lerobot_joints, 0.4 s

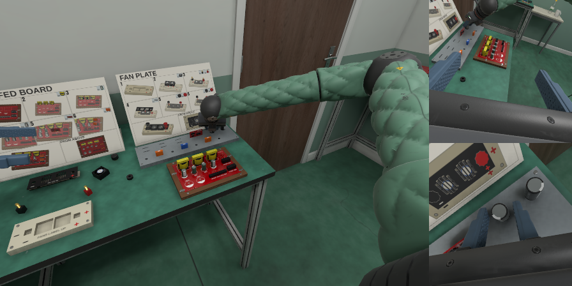R joints 102 55 -118 107 -131 66 92, 860 -386 45, 57 -27 -78, -43 -90 0, 36. L joints 44 58 -31 124 123 -54 143, 634 161 280, 6 -96 -27, -100 -7 4, 110. Torso joints 612. Base. Camera 140 -39 546, 72 -36 -59, -45 -90 0
{"right_j1.pos": 101.9, "right_j2.pos": 55.4, "right_j3.pos": -117.6, "right_j4.pos": 107.4, "right_j5.pos": -130.9, "right_j6.pos": 66.1, "right_j7.pos": 91.6, "right_grip.pos": 33, "left_j1.pos": 43.9, "left_j2.pos": 57.8, "left_j3.pos": -31.0, "left_j4.pos": 123.9, "left_j5.pos": 122.7, "left_j6.pos": -54.1, "left_j7.pos": 142.7, "left_grip.pos": 100, "t1.pos": 611.5, "forward.pos": 0.0, "left.pos": 0.0, "turn_left.pos": 0.0}

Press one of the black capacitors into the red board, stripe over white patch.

{"right_j1.pos": 102.2, "right_j2.pos": 55.5, "right_j3.pos": -117.4, "right_j4.pos": 107.4, "right_j5.pos": -130.6, "right_j6.pos": 66.1, "right_j7.pos": 91.1, "right_grip.pos": 0, "left_j1.pos": 43.9, "left_j2.pos": 57.8, "left_j3.pos": -31.0, "left_j4.pos": 123.9, "left_j5.pos": 122.7, "left_j6.pos": -54.1, "left_j7.pos": 142.7, "left_grip.pos": 100, "t1.pos": 611.6, "forward.pos": 0.0, "left.pos": 0.0, "turn_left.pos": 0.0}
